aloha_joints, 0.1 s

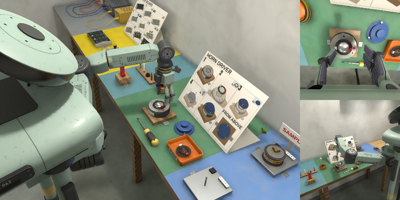R joints -67 104 83 96 75 95 -21, 719 152 128, 0 0 -100, -17 -99 0, 76. Torso joints 618. Base. Camera -5 -594 924, 51 60 -62, 76 -65 0
[-1.169, 1.824, 1.446, 1.676, 1.304, 1.663, -0.366, 0.64, 0.618, 0.000, 0.000, 0.000]

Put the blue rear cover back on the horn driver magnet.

[-1.090, 1.861, 1.461, 1.690, 1.269, 1.640, -0.675, 0.47, 0.618, 0.000, 0.000, 0.000]
